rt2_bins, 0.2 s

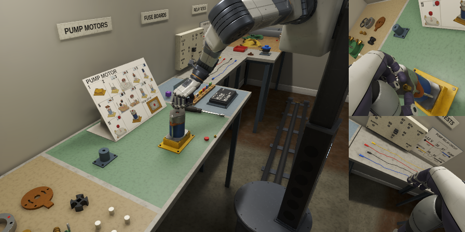R 305 -470 496, 0 0 -100, 100 0 0, 96, tips 15 -12 123, 21 106 124, 4 106 125, -13 107 122, -28 104 102. L 337 480 147, 0 0 -100, -35 -94 0, 10, tips 17 -29 107, 17 -65 108, 7 -43 74, -10 -40 66, -22 -39 59. Camera -264 1165 608, 60 -64 -48, -73 -69 0

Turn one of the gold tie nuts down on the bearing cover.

0 128 128 128 128 128 128 0 128 128 128 128 128 128 128 128 128 128 128 128 128 128 128 129 127 128 128 128 121 245 128 124 128 129 132 128 128 128 128 128 128 128 128 128 128
